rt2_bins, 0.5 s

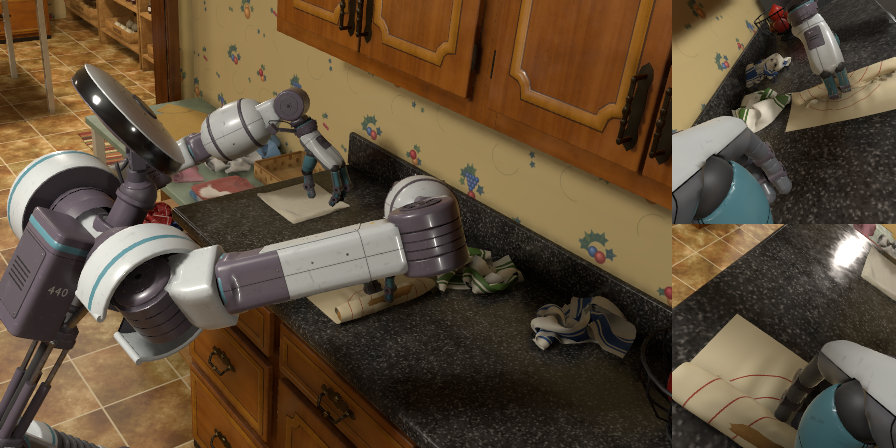R 679 -145 943, -1 -34 -94, 2 94 -34, 29, tips 21 34 153, 30 83 155, 6 84 155. L 751 192 1037, 0 0 -100, -42 91 0, 45, tips 21 -26 153, 30 -91 155, 6 -91 154. Base. Camera -399 -1274 1957, 56 68 -47, 79 -61 6

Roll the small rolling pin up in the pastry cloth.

0 128 135 126 79 130 129 197 128 124 130 128 130 129 128 129 127 128 128 128 128 128 128 158 128 128 128 128 128 128 128 128 128 128 128 128
